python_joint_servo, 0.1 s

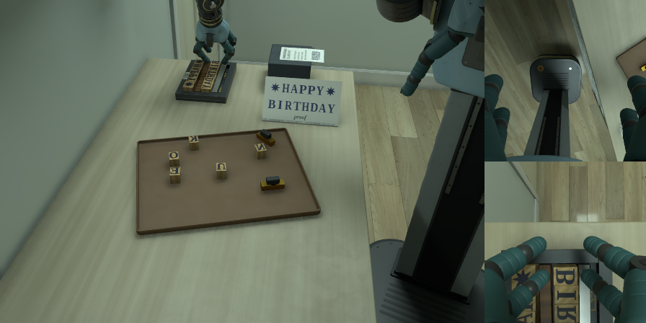R joints 45 131 -104 88 -81 55 27, -46 -716 47, -40 -15 -90, -35 94 0, 33, tips 19 -25 131, 19 25 131, -19 24 131, -19 -24 131. L joints 125 -1 -93 71 -56 98 -17, 404 -80 326, 0 0 -100, 0 -100 0, 112, tips 19 66 131, 19 -66 131, -19 -66 131, -19 66 131. Torso joints 647. Base. Camera 1010 -82 629, -70 -37 -61, -47 88 1
right.servo_j([0.794, 2.282, -1.823, 1.542, -1.409, 0.951, 0.471])
right.gripper.move(0.033)
right.move_thumb(0.019, -0.025, 0.131)
right.move_index(0.019, 0.025, 0.131)
right.move_middle(-0.019, 0.024, 0.131)
right.move_ring(-0.019, -0.024, 0.131)
left.servo_j([2.182, -0.020, -1.627, 1.234, -0.969, 1.706, -0.291])
left.gripper.move(0.112)
left.move_thumb(0.019, 0.066, 0.131)
left.move_index(0.019, -0.066, 0.131)
left.move_middle(-0.019, -0.066, 0.131)
left.move_ring(-0.019, 0.066, 0.131)
torso.move(0.647)
base.move(0.000, 0.000, 0.000)

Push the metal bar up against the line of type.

right.servo_j([0.783, 2.308, -1.796, 1.555, -1.401, 0.972, 0.458])
right.gripper.move(0.034)
right.move_middle(-0.019, 0.025, 0.131)
right.move_ring(-0.019, -0.025, 0.131)
left.servo_j([2.182, -0.020, -1.626, 1.235, -0.969, 1.706, -0.291])
